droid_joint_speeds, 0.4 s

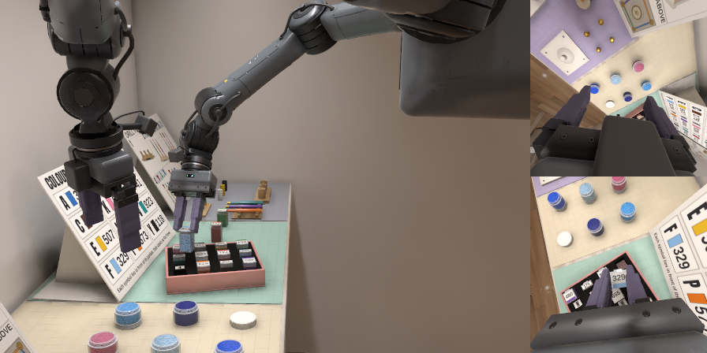R joints 86 36 -128 68 -29 38 -139, 562 -227 132, -5 54 -84, 100 9 0, 27. L joints 105 40 -118 107 -58 7 -141, 483 166 265, 5 -19 -98, 88 -46 14, 94. Torso joints 627. Base. Camera 18 846 533, 31 -92 -24, -95 -32 -1

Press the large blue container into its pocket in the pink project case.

[-0.01, -0.50, -0.31, -0.46, 0.00, 0.50, -0.45, 0.81, 0.00, 0.00, 0.00, 0.00, 0.00, 0.00, 0.00, 0.00, 0.000, 0.000, 0.000, 0.000]
